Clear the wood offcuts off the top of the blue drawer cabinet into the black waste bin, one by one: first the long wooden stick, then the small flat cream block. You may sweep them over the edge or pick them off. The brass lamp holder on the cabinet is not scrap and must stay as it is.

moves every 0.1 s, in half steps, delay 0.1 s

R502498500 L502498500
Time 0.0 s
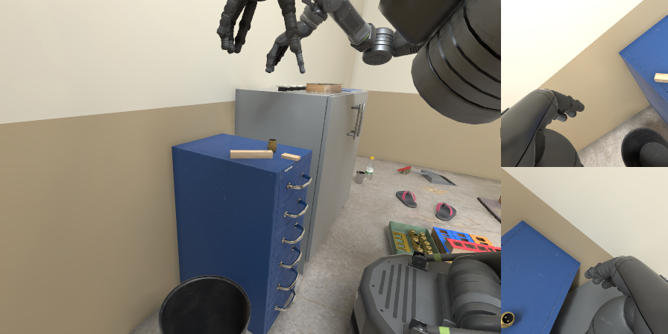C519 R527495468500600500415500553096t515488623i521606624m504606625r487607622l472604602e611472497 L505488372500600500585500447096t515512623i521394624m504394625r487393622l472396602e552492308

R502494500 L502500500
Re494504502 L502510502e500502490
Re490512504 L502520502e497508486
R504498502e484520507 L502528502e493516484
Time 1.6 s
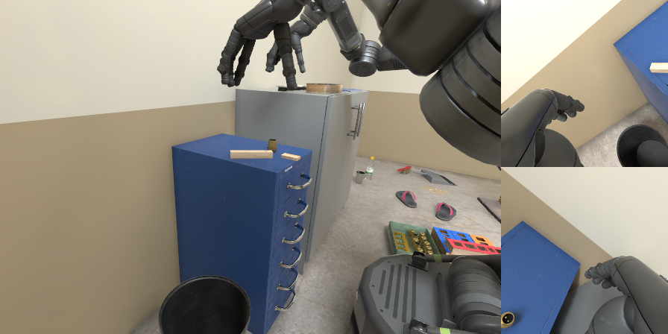C519 R527494468500600500415500553096t515488623i521606624m504606625r487607622l472604602e602482500 L505503372500600500585500447096t515512623i521394624m504394625r487393622l472396602e550499299

L502500504t500498501i500502501m500503500r500503500l500502501
L503508522500508500500t500492501i500508501m500508500r500509500l500506503
L502520542500516500500t500489501i500511501m500512500r500512500l500508504
L499530564500522500500t500488500i500512500m500512500r500512500
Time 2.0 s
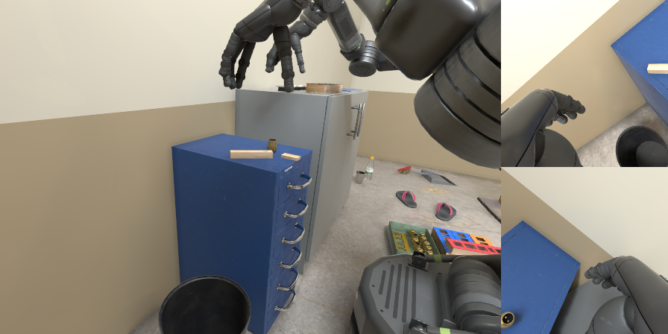C519 R527495468500600500415500553096t515488623i521606624m504606625r487607622l472604602e602482500 L505506377500600500581499441083t515502624i521405626m504404625r488404622l472403606e549501302

L498536574500524502500t500488500i500511500m500512500r500512500l501505502
L498538580500528502500t500488500i500511500m500512500r500512500l501507503
R504498500 L498540580500528500500t500486500i500512500m500512500r500512500l500512503
L500538582500528500500t500488500i500511500m500512500r500511500l500515502
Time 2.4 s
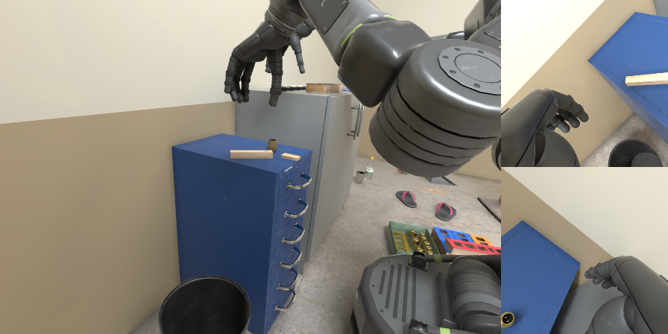C519 R527495468500600500415500553096t515488623i521606624m504606625r487607622l472604602e602482500 L504513392500600499570499428056t515489624i521418626m504417625r488418622l472411609e543507313

L500538582500528502500t500491500i500503500m500502500r500505500l500509500
L500538580502528502500t500501500i500501500m500501500l500498499
L498540580502528500500t500499500i500502500m500502500r500502500l500501500
L498540580500528500500t501489498i500508499m500505499r500502500l500504500
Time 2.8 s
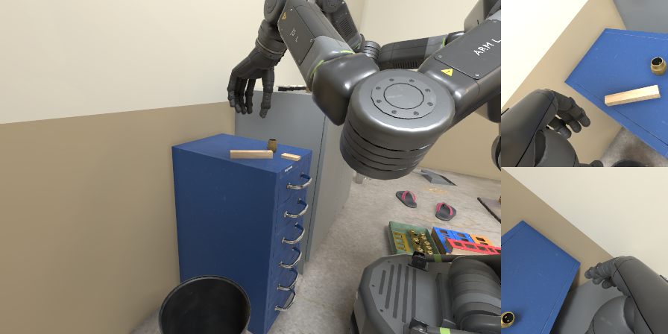C519 R527495468500600500415500553096t515488623i521606624m504606625r487607622l472604602e602482500 L504522408500600500554500416046t515483624i521423626m504422625r488423622l472418609e540513326

L498540580500526502500t500499500i500502500m500502500l500502500
L500544578502526502500t500492499i500505500m500503500l500502500
L500546574502528500500t499505501i500498501m500500501
L500552570500528500500i500498500
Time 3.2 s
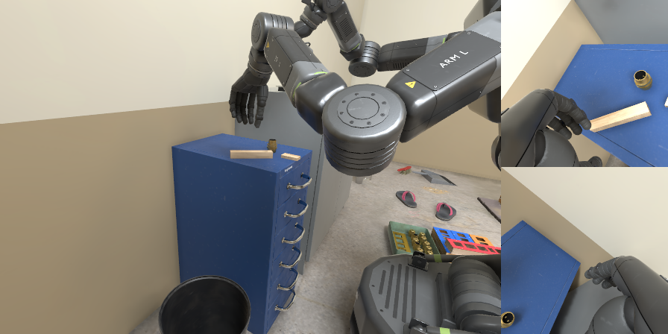C519 R527495468500600500415500553096t515488623i521606624m504606625r487607622l472604602e602482500 L503532427500600500533500406036t515478624i521427626m504426626r488425622l472422609e538517338

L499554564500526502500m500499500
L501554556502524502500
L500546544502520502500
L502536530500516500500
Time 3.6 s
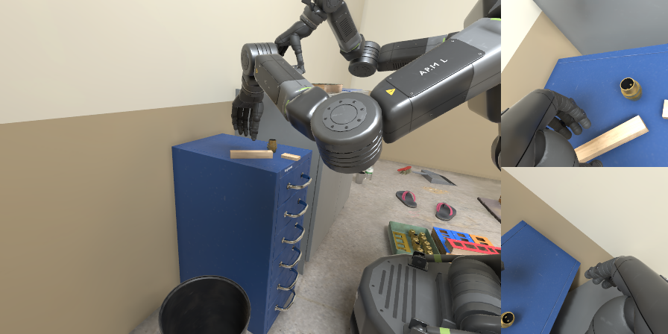C519 R527495468500600500415500553096t515488623i521606624m504606625r487607622l472604602e602482500 L503544437500600500518500402041t515481625i521425625m504425625r488425622l472423609e539520348

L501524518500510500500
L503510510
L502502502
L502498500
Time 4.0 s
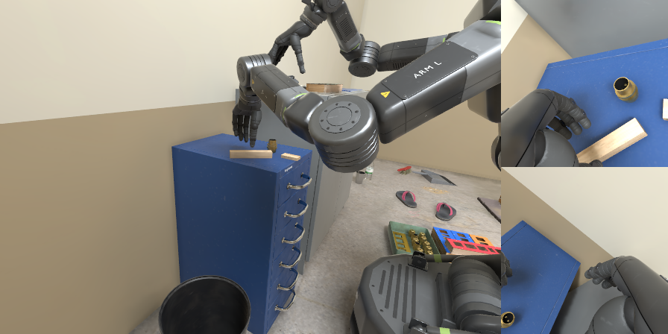C519 R527495468500600500415500553096t515488623i521606624m504606625r487607622l472604602e602482500 L503546439500600500514500401041t515481625i521425625m504425625r488425622l472423609e539520350

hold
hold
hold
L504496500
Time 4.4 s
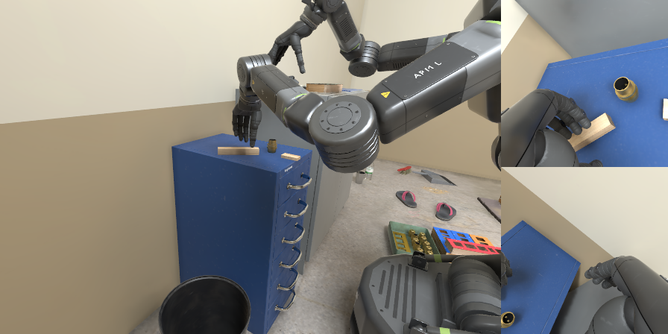C519 R527495468500600500415500553096t515488623i521606624m504606625r487607622l472604602e602482500 L503546439500600500515500401041t515481625i521425625m504425625r488425622l472423609e539520350

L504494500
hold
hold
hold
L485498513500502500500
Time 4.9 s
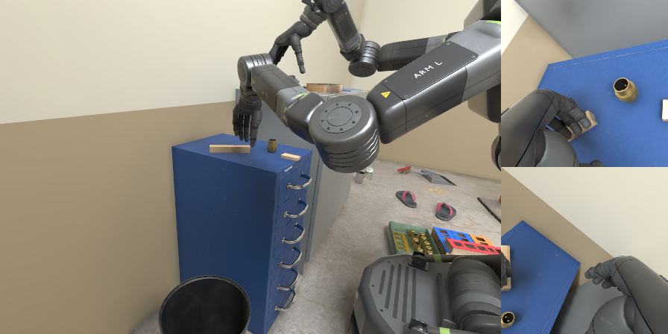C519 R527495468500600500415500553096t515488623i521606624m504606625r487607622l472604602e602482500 L503546439500600500515500401041t515481625i521425625m504425625r488425622l472423609e539520350

L467498526
L452498541500502500500
L444498545500502502500
L446496543500502502500
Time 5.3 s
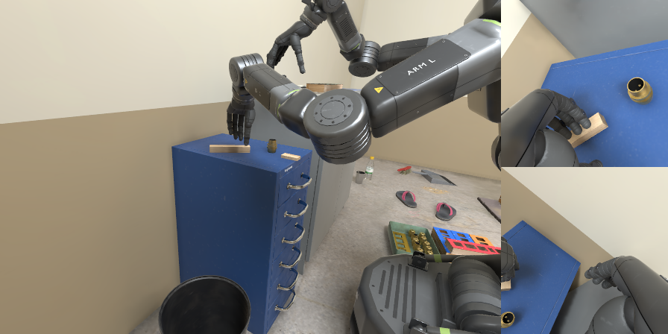C519 R527495468500600500415500553096t515488623i521606624m504606625r487607622l472604602e602482500 L493546446500600500513500401041t515481625i521425625m504425625r488425622l472423609e537516360

L454498535t500498500i500502500m500502500r500502500l500502500
L471512522t501495500m500501500
L487528511t500498500i500502500m500502500
L496536504
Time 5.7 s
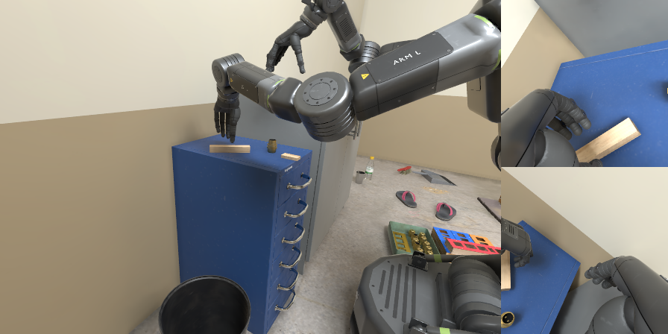C519 R527495468500600500415500553096t515488623i521606624m504606625r487607622l472604602e602482500 L486548451500600500513500401037t515478625i521427625m504426625r488426622l472424609e536512369

L500534502t500497500i500503500m500503500r500503500l500502500
L500524502t500495500i500505500m500505500r500505500l500505500
L502514500t500495500i500505500m500505500r500505500
L502504500t500495500i500505500m500505500r500505500l500505500
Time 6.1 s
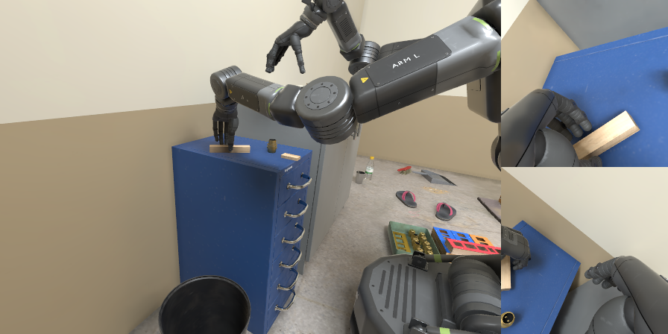C519 R527495468500600500415500553096t515488623i521606624m504606625r487607622l472604602e602482500 L486555452500600500513500401029t515475625i521431625m504431625r488430622l472428609e537514370

Lt500495500i500505500m500505500r500505500l500505500
Lt500495500i500505500m500505500r500505500l500505500
Lt500495500i500505500m500505500r500505500l500506500
Lt500498499i500501499m500501499r500506500l500506500
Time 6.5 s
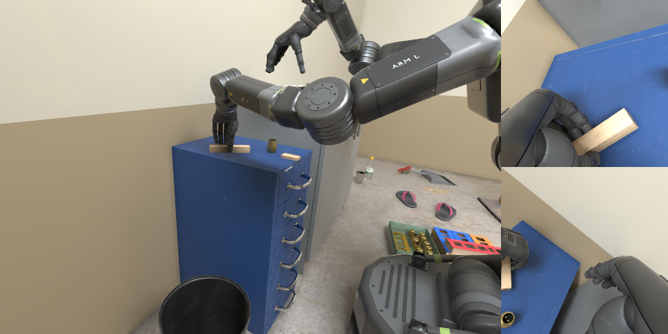C519 R527495468500600500415500553096t515488623i521606624m504606625r487607622l472604602e602482500 L486555452500600500513500401020t515471625i521436626m504436626r488436622l472434609e537514370

L502498500t500492498i500503499m500501499r500503500
Lt501487496i500505498m500502499r500502499
L502496500t501485495i500507498r500502499
L502488500t500486496m500503499l501501500
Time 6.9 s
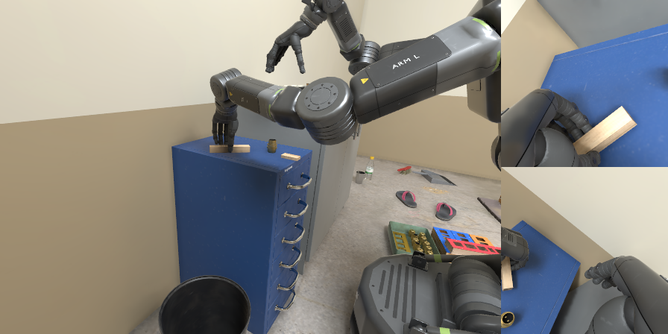C519 R527495468500600500415500553096t515488623i521606624m504606625r487607622l472604602e602482500 L486555452500600500513500401018t516469624i521436625m504437625r487438622l472439609e537514370

L504476500i499508498
L502456494m500504499
L501444490
L500458492
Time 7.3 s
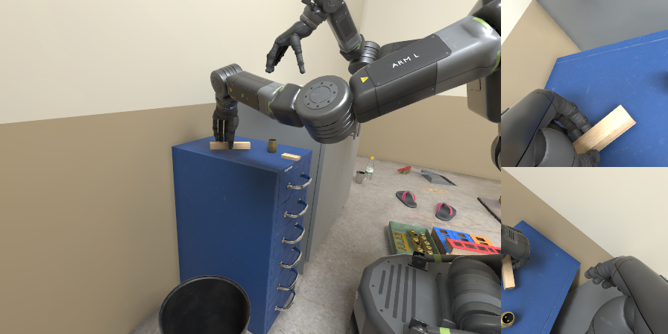C519 R527495468500600500415500553096t515488623i521606624m504606625r487607622l472604602e602482500 L486550451500600500513500401017t516469624i520436625m504437625r487439622l473440609e536512368

hold
hold
hold
L501494472500496500500
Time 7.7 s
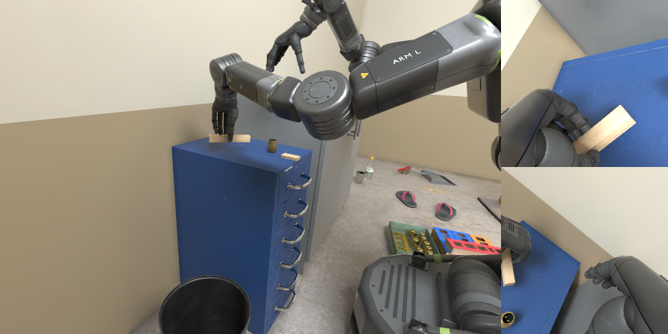C519 R527495468500600500415500553096t515488623i521606624m504606625r487607622l472604602e602482500 L485546450500600500513500401017t516469624i520436625m504437625r487439622l473440609e535512368

L497492442500490500500
L493492412500484500500
L493494398500480500500
L490500390500478500500t499487497i500508498
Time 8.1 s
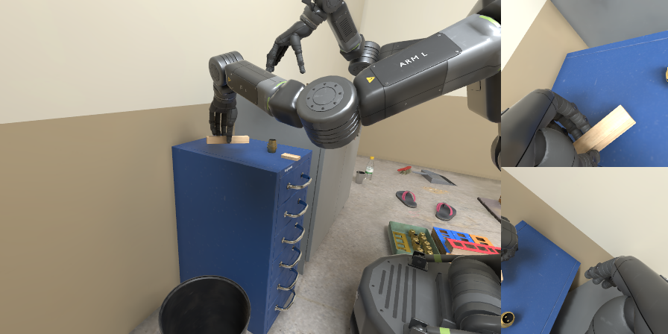C519 R527495468500600500415500553096t515488623i521606624m504606625r487607622l472604602e602482500 L484545438499600500521500402017t516469624i520436625m504437625r487439622l473440609e536515353

L490510392500478498500
L491524398500478498500
L493538402500478500500
L493552408500478500500
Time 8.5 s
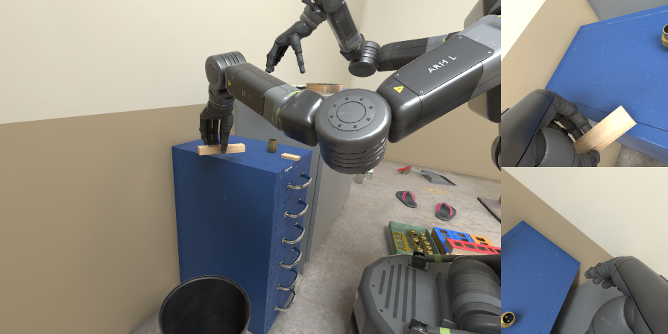C519 R527495468500600500415500553096t515488623i521606624m504606625r487607622l472604602e602482500 L482549416500600500536500407017t516469625i521436626m504437625r487439622l473440609e541519335

L494564416498478500500
L496576428498480500500t498487496m500503499e531516450
L497586438500480500500e532518460
L497594448500478500500
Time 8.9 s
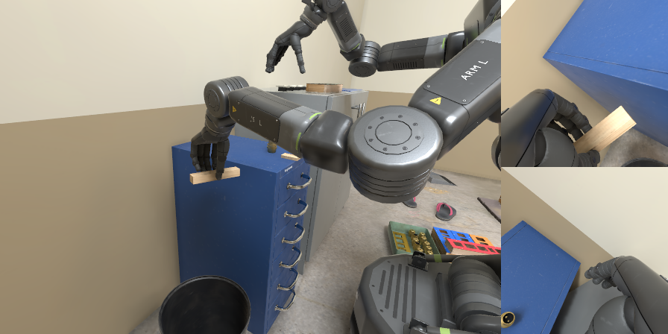C519 R527495468500600500415500553096t515488623i521606624m504606625r487607622l472604602e602483500 L481563399500600500550500413017t515469625i521436626m504437625r487439622l473440609e548523323

L498596456500478500500
L500598460498478500500
L498600460498478500500
L498598464500478502500
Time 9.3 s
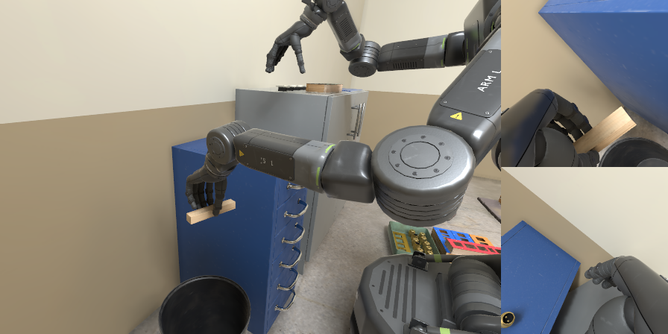C519 R527495468500600500415500553096t515488623i521606624m504606625r487607622l472604602e602482500 L480584390501600500563499422017t515469625i521437626m504437625r487438622l473440609e554529322

L498598468500478502500
L500600470500478500500
L501602474500480500500
L501602480500488502500
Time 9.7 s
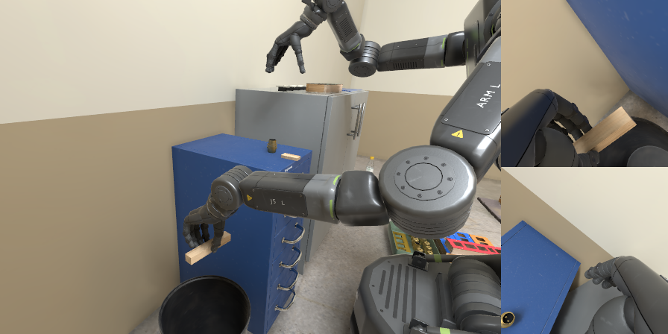C519 R527495468500600500415500553096t515488623i521606624m504606625r487607622l472604602e602482500 L479608382501600501575500434017t515469625i521437626m504437625r487438622l473440609e559535327

L501600486498494502500
L501584490
L500566492t499490497i500506498m500502499
L500544494t500497499i500502500m500501500r500501500
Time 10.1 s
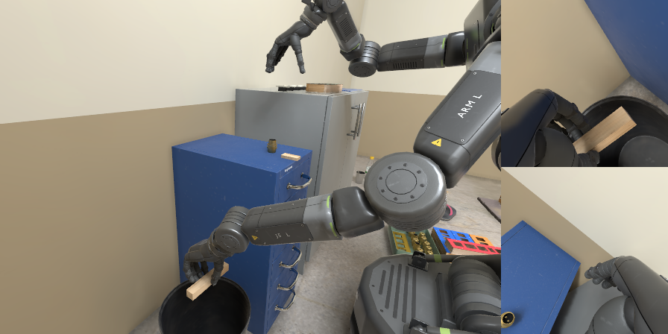C519 R527495468500600500415500553096t515488623i521606624m504606625r487607622l472604602e602482500 L479626380501600500577500436017t515469625i521437626m504437625r487438622l473440609e557538339

L502526498t500501500i500499500m500499500r500499500
L502510498t500501500i500498500m500498500r500498500l500498500
Lt500501500i500498500m500498500r500498500l500497500
L502496500500500500500t500502500i500497500m500497500r500497500l500496500
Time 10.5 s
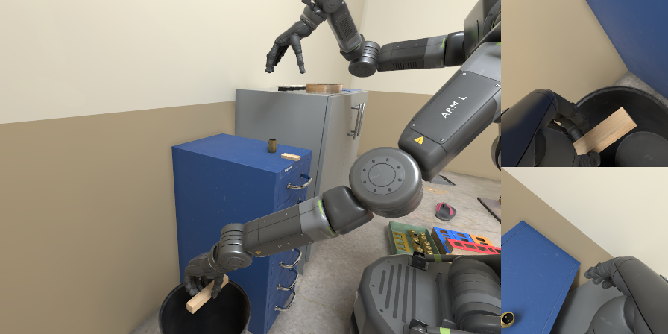C519 R527495468500600500415500553096t515488623i521606624m504606625r487607622l472604602e602482500 L479631379500600500577500436021t515471625i521435626m504436626r487437622l473439609e556538344

Lt500506500i500495500m500495500r500493500l500493500
L502496500t500507500i500495500m500494500r500492500l500491500
Lt500504500l500491500
hold
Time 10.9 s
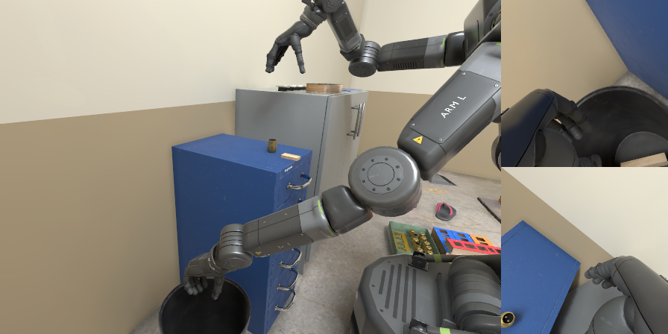C519 R527495468500600500415500553096t515488623i521606624m504606625r487607622l472604602e602482500 L479631379500600500577500436033t515477625i521430626m504430626r487429622l473430609e556538344

hold
hold
L502494500
hold
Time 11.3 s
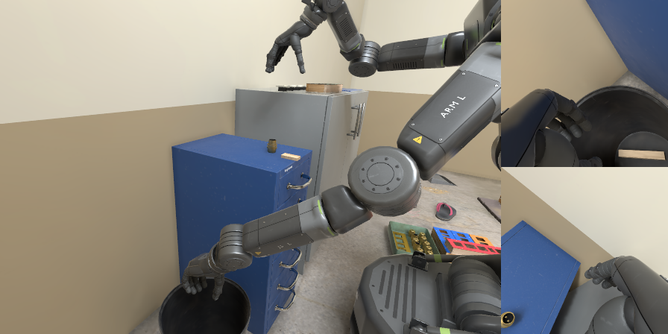C519 R527495468500600500415500553096t515488623i521606624m504606625r487607622l472604602e602482500 L479631380500600500577500436034t515478625i521429626m504429626r487428622l473426609e556538344

hold
hold
L504464502t500503500i500497500m500497500r500497499l500497500
L506432506t500505500i500495500m500495500r500495499l500495500
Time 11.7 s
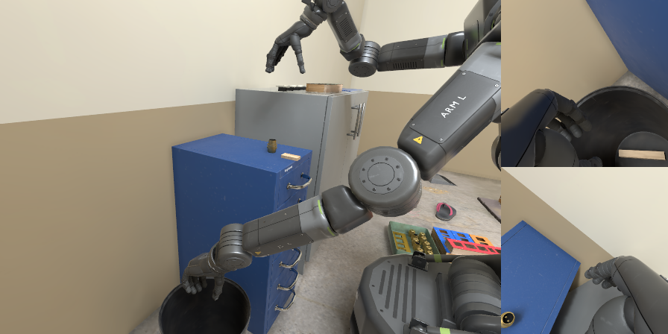C519 R527495468500600500415500553096t515488623i521606624m504606625r487607622l472604602e602482500 L479627380500600500577500436037t515479625i521427626m504427626r487426622l473424609e557538341

L511402509
L513390513500502500500
L515380515502514500500
L517378519502528500500
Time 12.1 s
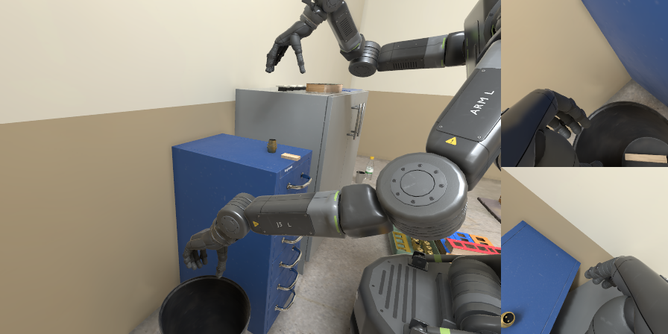C519 R527495468500600500415500553096t515488623i521606624m504606625r487607622l472604602e602482500 L481605382500600500573500431044t515482625i521424626m504424626r487423621l473421609e559534324

L521382523502536498500
L523384527500540498500
L526384529500542500500
L528384531502542500500
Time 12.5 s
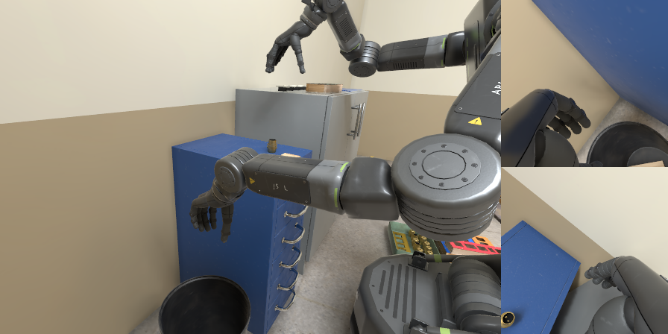C519 R527495468500600500415500553096t515488623i521606624m504606625r487607622l472604602e602482500 L485585386499600499554500416044t515483625i521424626m504424626r487423621l473421609e555525315

L530382534502542498500
L532386538502542498500
L538392544502542498500
L545400552502542500500
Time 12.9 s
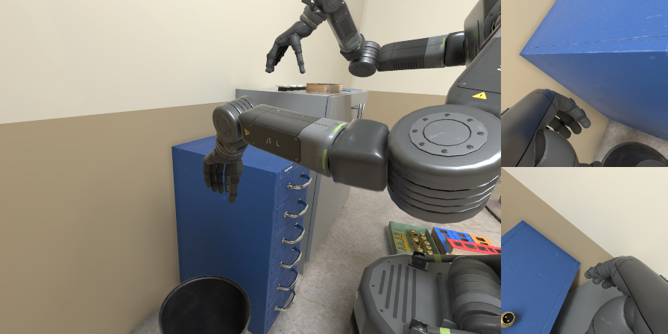C519 R527495468500600500415500553096t515488623i521606624m504606625r487607622l472604602e602482500 L492562394500600500527500404044t515483625i521424626m504424626r487423621l473421609e550518314

L553412561500540500500
L562424569500540500500
L570438578500540498500
L574456582500540498500
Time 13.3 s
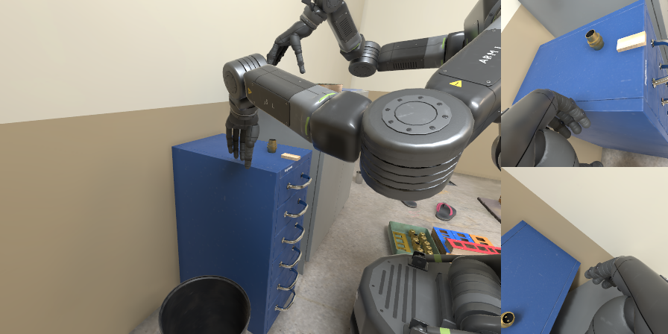C519 R527495468500600500415500553096t515488623i521606624m504606625r487607622l472604602e602482500 L504547407499600500499500400044t515483625i521424626m504424626r487423621l473421609e544516322

L579474584500540498500
L581484586502540500500
L583494588502540500500
L581498586500540500500
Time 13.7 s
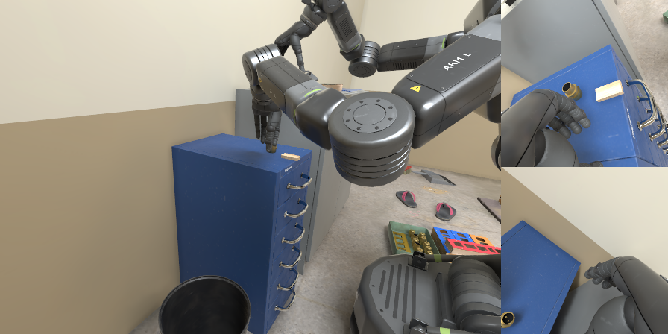C519 R527495468500600500415500553096t515488623i521606624m504606625r487607622l472604602e602482500 L522543427500600500467500406044t515483625i521424626m504424626r487423621l473421609e540519336

L570498576500536500500
L560498565500530500500
L545498548502522500500
L530498532502514500500
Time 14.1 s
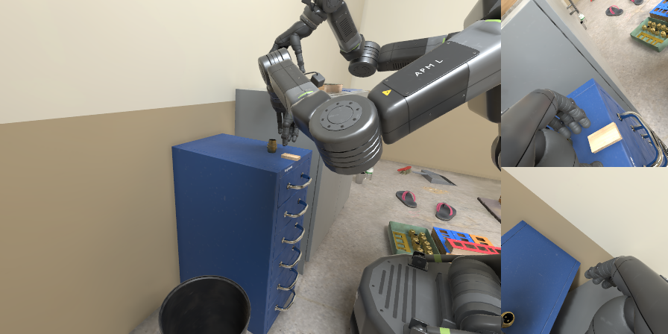C519 R527495468500600500415500553096t515488623i521606624m504606625r487607622l472604602e602482500 L533544439500600500450500414044t515483625i521424626m504424626r487423621l473421609e539520350

L517498515
L506498506500502500500
L502498500
hold
hold
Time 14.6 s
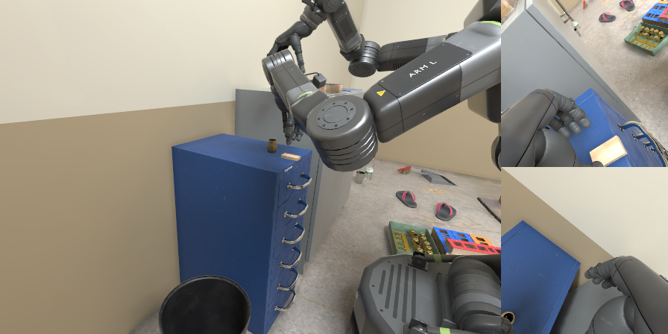C519 R527495468500600500415500553096t515488623i521606624m504606625r487607622l472604602e602482500 L535544441500600500447500415044t515483625i521424626m504424626r487423621l473421609e539521352

hold
hold
L502500500
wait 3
L500520500t500498500i500502500m500502500r501502500l500502500
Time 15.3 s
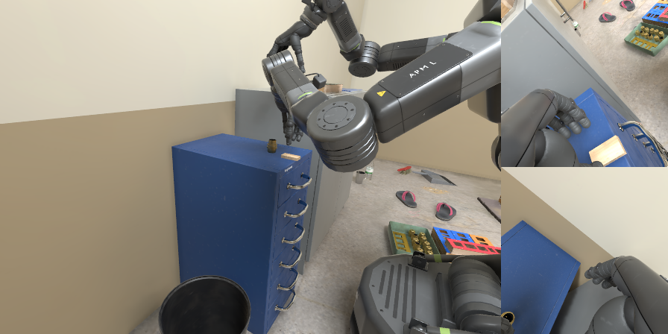C519 R527495468500600500415500553096t515488623i521606624m504606625r487607622l472604602e602482500 L535544441500600500447500415044t515483625i521424626m504424626r487423621l473421609e539521352

L500542500
L500554500
L500548500t500496500i500504500m500503500r500502500l500501500
L502536500t500494500i500506500m500506500r500504500l500504500
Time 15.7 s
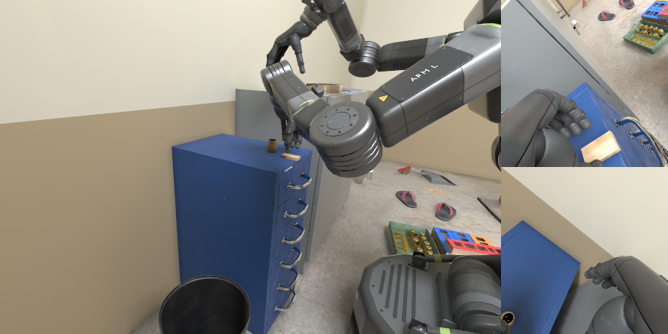C519 R527495468500600500415500553096t515488623i521606624m504606625r487607622l472604602e602482500 L534554441500600500447500415039t515480625i521427626m504426626r488425621l473423609e542524351

L502522500t500494500i500507500r500504500
L502508500500498500500t500494500i500507500m500506500r500504500l500504500
L502506500t500494500i500507500m500506500r500504500l500504500
Lt500493499i500507499m500506499r500504500l500504500
